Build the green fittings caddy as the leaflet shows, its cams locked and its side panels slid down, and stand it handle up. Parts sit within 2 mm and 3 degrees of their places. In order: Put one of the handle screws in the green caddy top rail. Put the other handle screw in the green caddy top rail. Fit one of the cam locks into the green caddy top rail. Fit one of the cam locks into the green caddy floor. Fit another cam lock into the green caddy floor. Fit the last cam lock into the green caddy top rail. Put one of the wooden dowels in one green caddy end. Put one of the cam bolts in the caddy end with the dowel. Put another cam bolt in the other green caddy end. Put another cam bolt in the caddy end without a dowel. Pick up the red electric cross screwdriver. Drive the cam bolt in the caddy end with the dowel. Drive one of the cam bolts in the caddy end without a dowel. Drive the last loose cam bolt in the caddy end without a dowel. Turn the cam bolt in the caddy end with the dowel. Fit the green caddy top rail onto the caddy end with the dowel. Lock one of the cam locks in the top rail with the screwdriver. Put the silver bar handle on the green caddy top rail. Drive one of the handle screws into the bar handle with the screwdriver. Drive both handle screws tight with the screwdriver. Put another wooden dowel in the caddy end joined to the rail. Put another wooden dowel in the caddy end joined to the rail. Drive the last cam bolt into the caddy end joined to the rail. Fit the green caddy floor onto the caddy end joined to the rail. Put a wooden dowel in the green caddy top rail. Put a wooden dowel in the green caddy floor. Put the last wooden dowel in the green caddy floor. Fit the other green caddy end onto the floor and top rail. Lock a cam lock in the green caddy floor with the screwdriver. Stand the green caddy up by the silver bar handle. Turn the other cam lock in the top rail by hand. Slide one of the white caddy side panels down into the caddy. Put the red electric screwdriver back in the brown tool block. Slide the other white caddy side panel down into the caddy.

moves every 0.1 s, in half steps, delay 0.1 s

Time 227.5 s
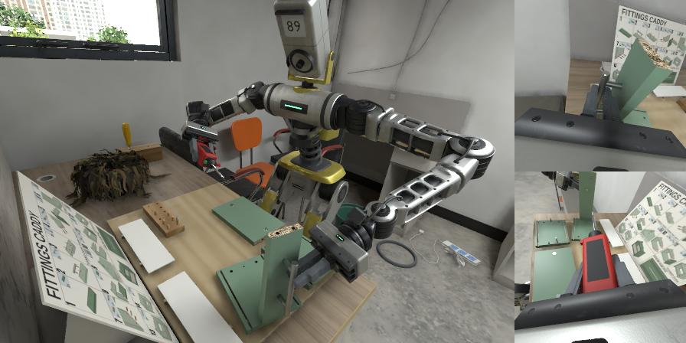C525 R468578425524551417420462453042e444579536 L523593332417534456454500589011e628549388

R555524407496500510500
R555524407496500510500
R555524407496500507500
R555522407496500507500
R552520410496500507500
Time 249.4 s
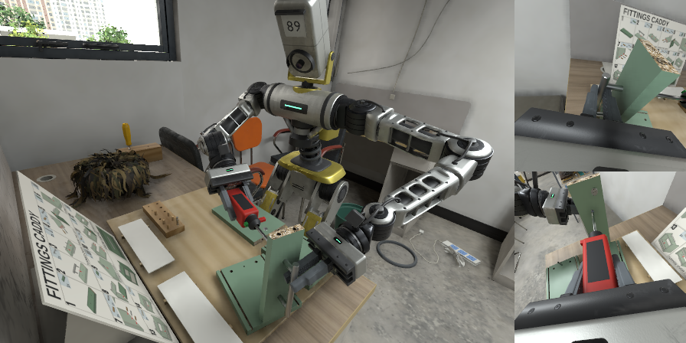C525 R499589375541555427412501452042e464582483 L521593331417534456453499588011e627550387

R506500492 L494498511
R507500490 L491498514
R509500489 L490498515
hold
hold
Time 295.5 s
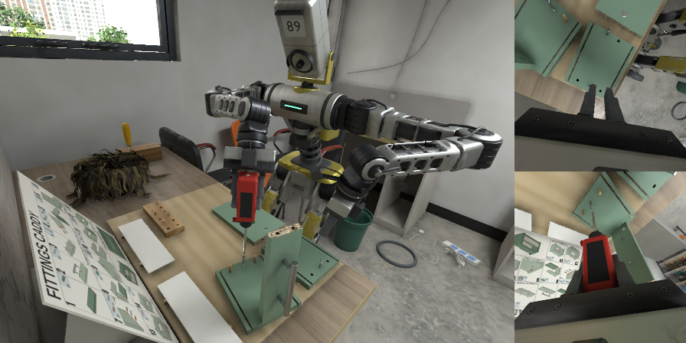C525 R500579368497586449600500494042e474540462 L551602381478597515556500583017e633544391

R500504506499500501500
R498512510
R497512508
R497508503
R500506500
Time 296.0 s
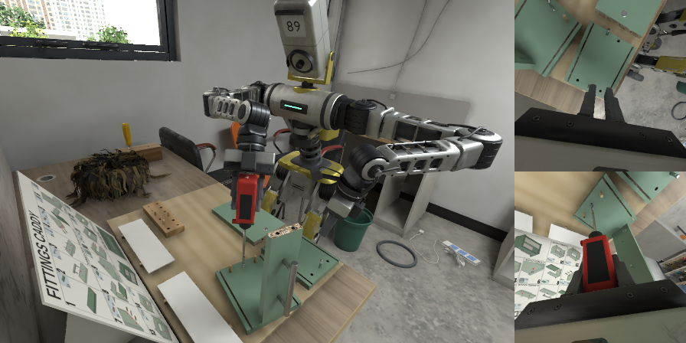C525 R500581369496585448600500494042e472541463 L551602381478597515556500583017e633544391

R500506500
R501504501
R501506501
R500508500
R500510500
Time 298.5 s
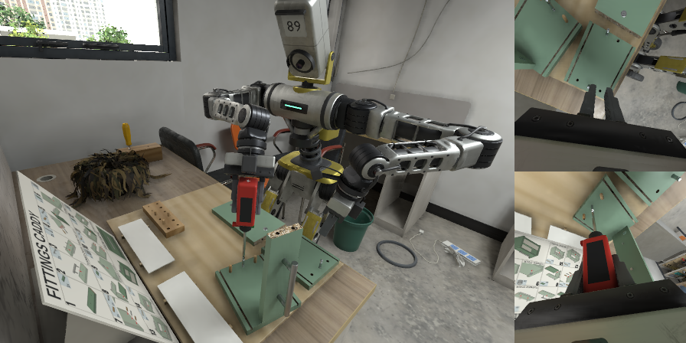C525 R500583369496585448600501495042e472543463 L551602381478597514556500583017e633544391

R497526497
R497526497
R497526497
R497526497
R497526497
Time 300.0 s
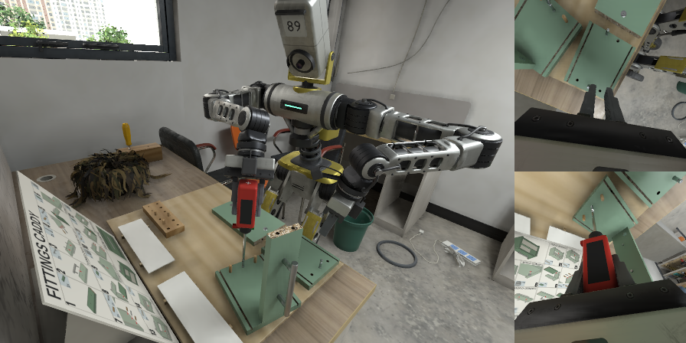C525 R501584369497585447600501496042e472543463 L551602381478597514556500583017e633544391

hold
R497528497
hold
R497526497
hold
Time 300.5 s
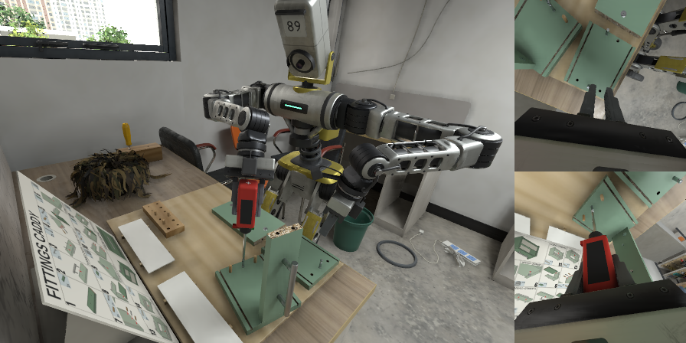C525 R501584369497585447600501495042e472543463 L551602381478597514556500583017e633544391

hold
hold
hold
R497528497
hold
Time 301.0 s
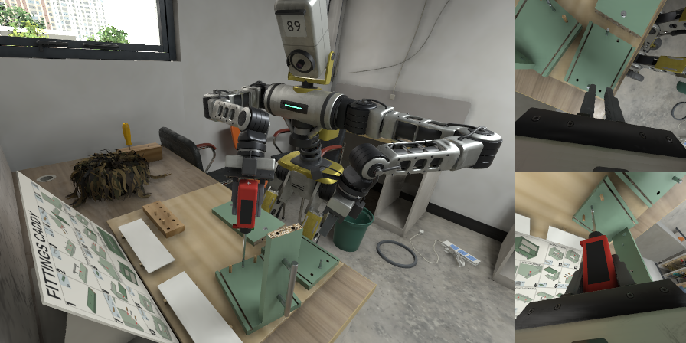C525 R501584369497585447600501496042e472543463 L551602381478597514556500583017e633544391

hold
R496514499
R496498499
R497474500
R496452504501504499500
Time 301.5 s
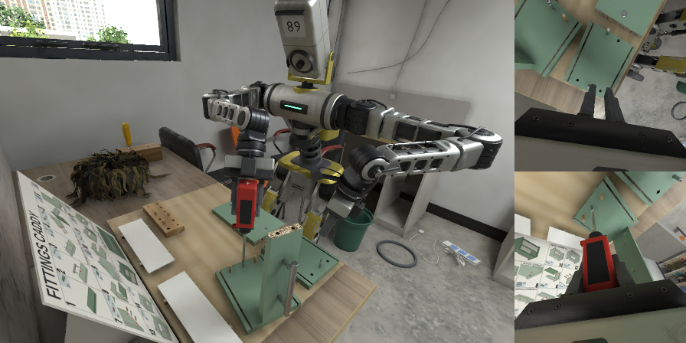C525 R500584369497585448600500494042e472543463 L551602381478597515556500583017e633544391

R483452525501512493500
R466470548503524486500
R455486560503528483500
R457494565504530482500
R457498565504530479500
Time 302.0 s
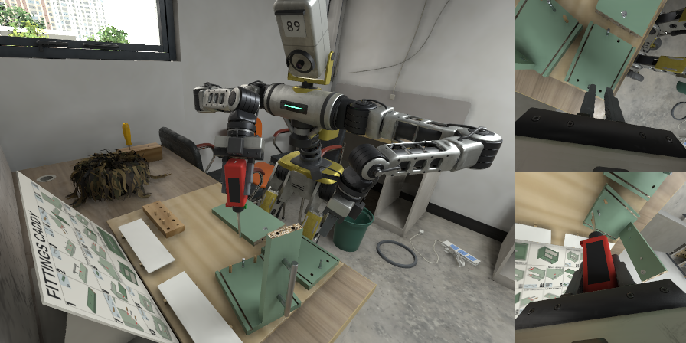C525 R493575380497587450597491477042e464539469 L551602381478597515556500583017e633544391

R455500566504530479500
R455500566506532480500
R457500565506532480500
R457498565504530479500
R455498566504530479500
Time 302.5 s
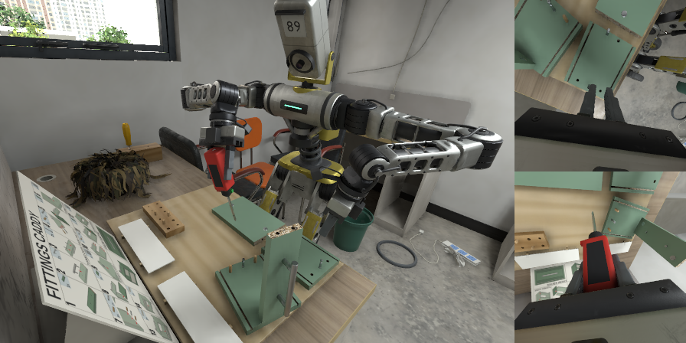C525 R481575397499589455583475450042e450541482 L551602381478597515556500583017e633544391

R457498565506530480500e464516560
R457498565506530480500e470520558
R457500565506530480500e471516562
R455500563504532482500e474512565
R457500565504532482500e477510568
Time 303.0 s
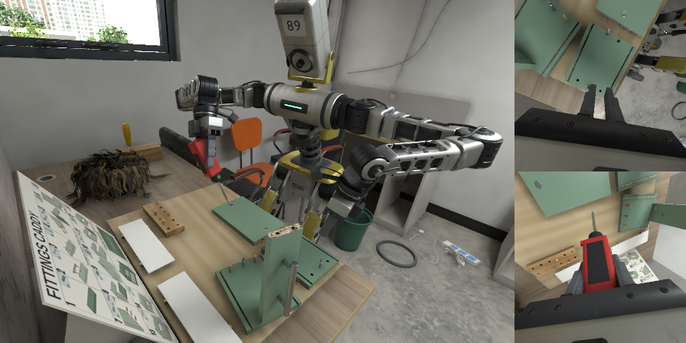C525 R469576415504591458559464428042e440546499 L551602381478597515556500583017e633544391

R457498565506530480500e479508570
R457500565504530479500e484506569
R457496562503530480500
R458498563506530480500
R458498563506530480500
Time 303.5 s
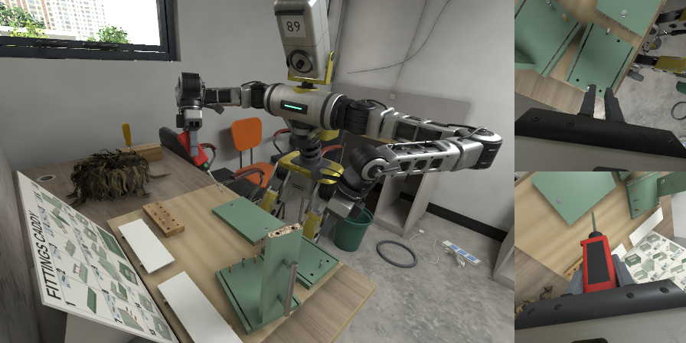C525 R457575432509591460529459414042e435548518 L551602381478597515556500583017e633544391

R457498562506530480500
R457496562504530482500
R458498563504530482500
R458498563503530480500
R455498563504530479500
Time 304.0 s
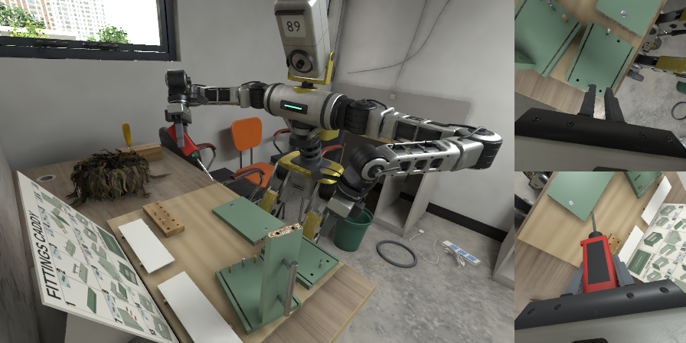C525 R446575449514591460496461408042e435549537 L551602381478597515556500583017e633544391

R455498563506530480500
R457498562506530480500
R457498562504530482500
R457498562504530482500
R457498562506530480500
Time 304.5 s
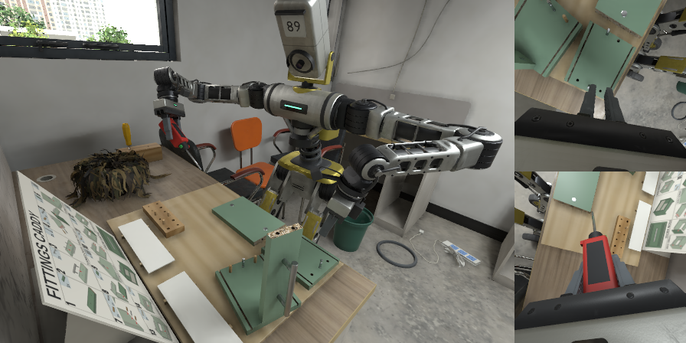C525 R434575466520589459463468413042e439548554 L551602381478597515556500583017e633544391

R457496562506530480500
R457496562504530482500
R457498562503530480500
R457498562503530480500
R455498563504530482500
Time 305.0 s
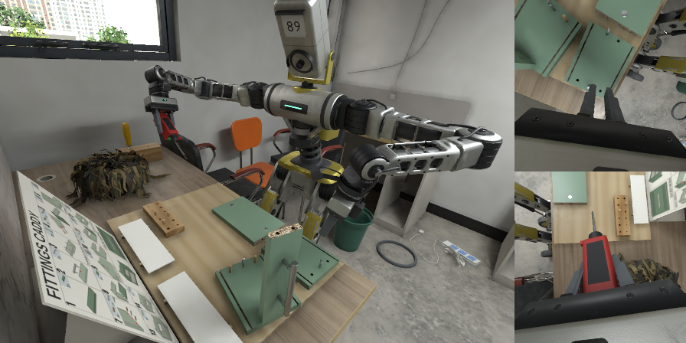C525 R422575483524587457435482426042e444546565 L551602381478597515556500583017e633544391

R457498562506530480500
R458498560506530480500
R460496559504528482500
R466496548503522486500
R476498532502516490500
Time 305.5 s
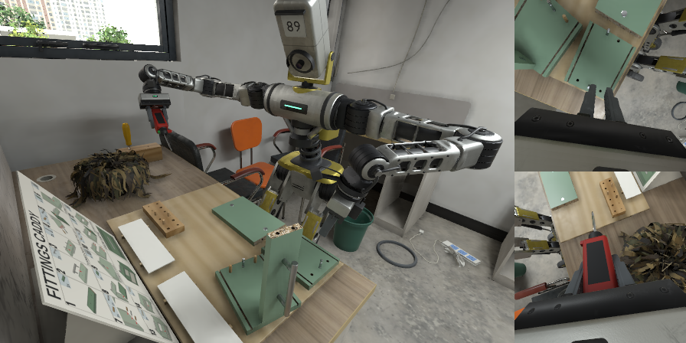C525 R411574499527584453415498447042e448544571 L551602381478597515556500583017e633544391

R489500517501510496500
R497498506501504499500
hold
R500498500
L497500500499502501503
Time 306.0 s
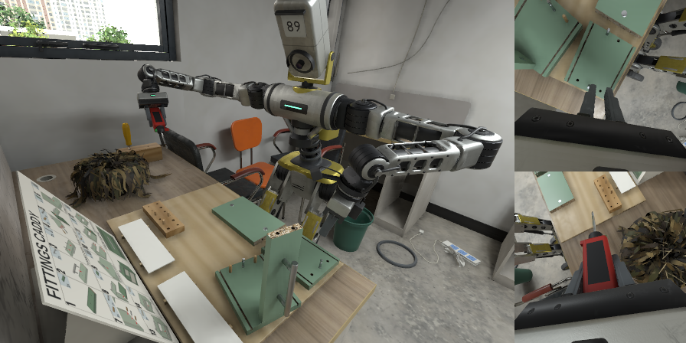C525 R408574502527584452412501452042e448544572 L551602381478597515556500583017e633544391

L486498503494506503500
L470496507489514506500
L457492511483520505500
L449490511480524508500
L442492512479524510500e462496476
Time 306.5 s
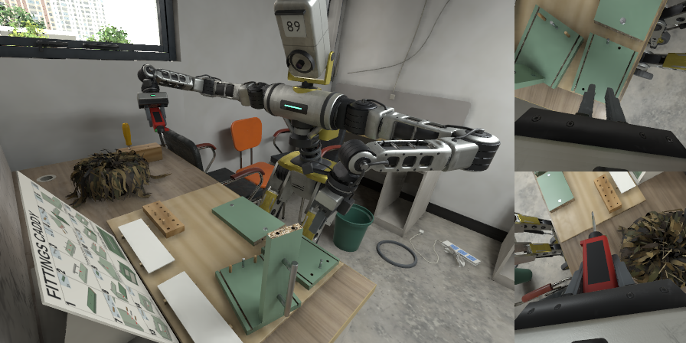C525 R408574502527584452412501452042e449544572 L544601383476597508565510576020e630545388

L436494515477524508500
L425496523477524505500
L415500530480522503500
L411504534483516500500
L410508537486510497500e386504472
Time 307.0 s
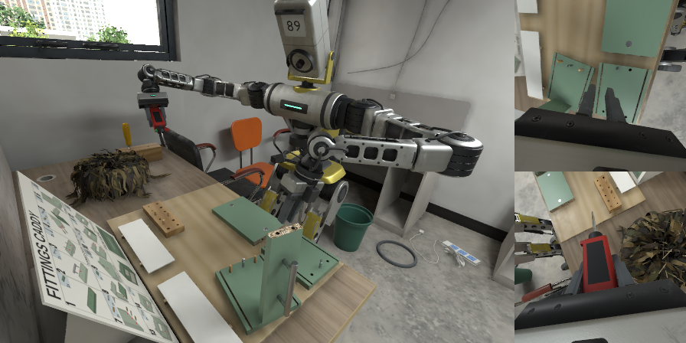C525 R408574502527584452412501452042e449543572 L524600388472596494578527556020e613545380

L412514541490506493500e381498479
L413516543494502491500
L416520546499498487500
L422526546503492483500
L429530547507486482500
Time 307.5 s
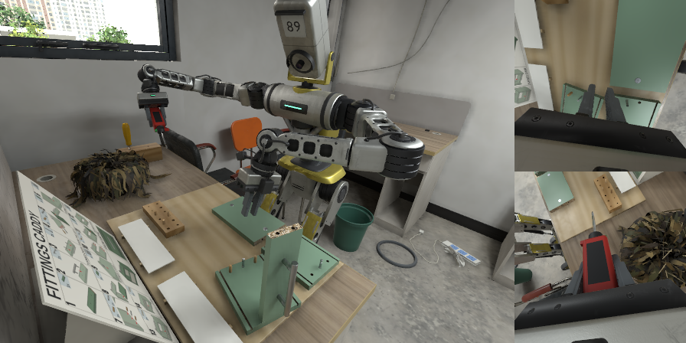C525 R408574502527584452412501452042e449544572 L500605400481598490582522553020e580546376

L436532549512482480500
L442534546514480480500
L450538540514482483500
L470540524509488489500
L490540510
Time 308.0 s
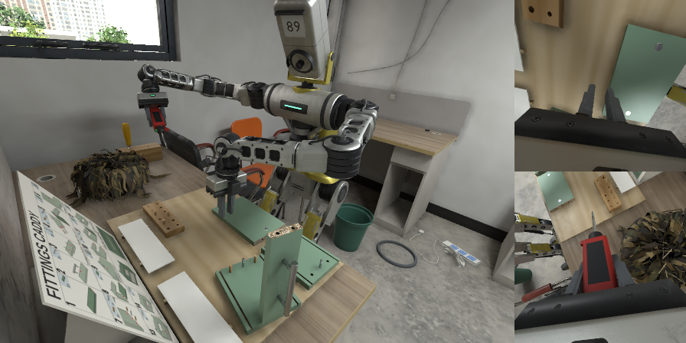C525 R408574502527584452412501452042e449544572 L484614412499600499574501567020e553552385

L499526501
hold
hold
L501500499
hold
hold
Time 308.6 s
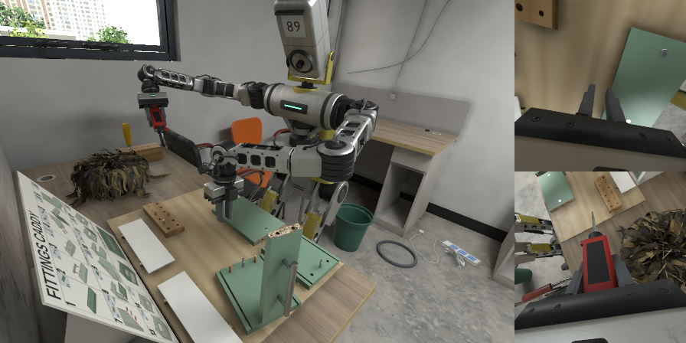C525 R408574502527584452412501452042e449544572 L484619412500600499574500567020e551555387

hold
L501524496e503506500
L503548494503500500500e503520503
L504552499e501522504
L507538504500500500500
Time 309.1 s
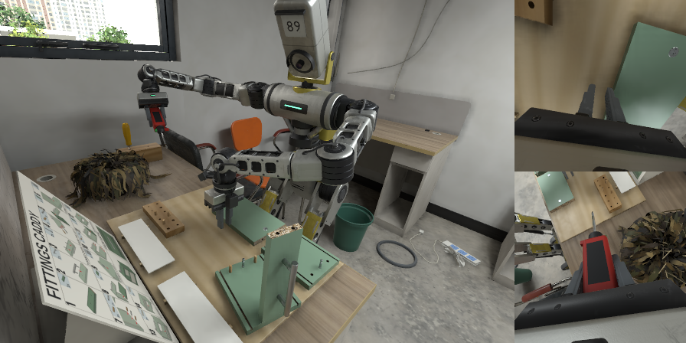C525 R408574502527584452412501452042e449544572 L484626412500600501574499567020e551557387

L514520514
L520506520
L527500524
L534500529
L535500530
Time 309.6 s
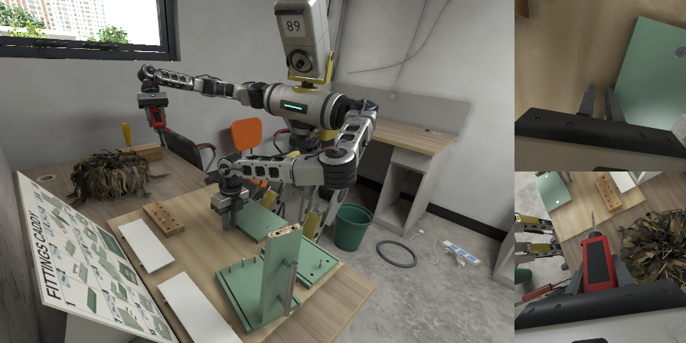C525 R408574502527584452412501452042e449544572 L489629416500600500574500567019e553560387

L535500530
L532500530
L528500526
L517500514
hold
